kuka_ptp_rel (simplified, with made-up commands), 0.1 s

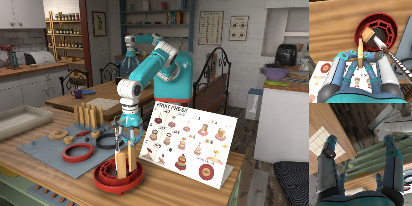R joints 103 78 -82 115 -67 90 147, 393 -281 319, 0 0 -100, 0 100 0, 126, tips 0 -73 123, 72 0 123, 0 72 123, -72 0 123. L joints 34 122 -93 62 -33 65 -45, 102 823 204, 0 1 -100, 93 36 0, 14, tips 0 14 122, 14 0 123, 0 -14 122, -14 0 122. Torso joints 514. Base. Camera -120 1608 632, 16 -94 -31, -99 -16 0

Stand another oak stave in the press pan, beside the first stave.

R: PTP_REL {A1 0.01, A2 -0.09, A3 -0.01, A4 -0.06, A5 0.00, A6 0.02, A7 0.03}
L: PTP_REL {A1 0.10, A2 -1.38, A3 0.12, A4 -1.61, A5 0.30, A6 0.67, A7 -0.08}
L: GRIP(0.1)
